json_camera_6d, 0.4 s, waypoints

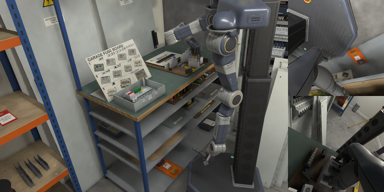R 409 -315 1834, 18 81 55, 69 30 -66, 27, tips 15 16 124, 15 72 125, 6 44 72, -10 40 65, -21 39 58. L 344 371 1503, -55 2 84, -58 -73 -36, 96, tips 15 12 123, 21 -106 124, 4 -106 125, -13 -107 122, -28 -104 102. Base. Camera 1616, -10 -86 -50
{"right": {"position": [0.409, -0.315, 1.834], "rotation": [0.705, -0.497, 0.505, 0.686, 0.300, -0.663], "gripper": 0.027, "thumb": [0.015, 0.016, 0.124], "index": [0.015, 0.072, 0.125], "middle": [0.006, 0.044, 0.072], "ring": [-0.010, 0.040, 0.065], "little": [-0.021, 0.039, 0.058]}, "left": {"position": [0.344, 0.371, 1.503], "rotation": [-0.604, 0.685, -0.407, -0.582, -0.728, -0.363], "gripper": 0.096, "thumb": [0.015, 0.012, 0.123], "index": [0.021, -0.106, 0.124], "middle": [0.004, -0.106, 0.125], "ring": [-0.013, -0.107, 0.122], "little": [-0.028, -0.104, 0.102]}, "base": [0.000, 0.000, 0.000]}

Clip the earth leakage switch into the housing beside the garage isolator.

{"right": {"position": [0.408, -0.326, 1.829], "rotation": [0.705, -0.497, 0.505, 0.687, 0.302, -0.662], "gripper": 0.012, "thumb": [0.016, 0.032, 0.121], "index": [0.017, 0.056, 0.122], "middle": [0.006, 0.044, 0.067], "ring": [-0.010, 0.040, 0.060], "little": [-0.020, 0.039, 0.055]}, "left": {"position": [0.344, 0.372, 1.503], "rotation": [-0.605, 0.684, -0.407, -0.580, -0.729, -0.364], "gripper": 0.096, "thumb": [0.015, 0.012, 0.123], "index": [0.021, -0.106, 0.124], "middle": [0.004, -0.106, 0.125], "ring": [-0.013, -0.107, 0.122], "little": [-0.028, -0.104, 0.102]}, "base": [0.000, 0.001, 0.000]}
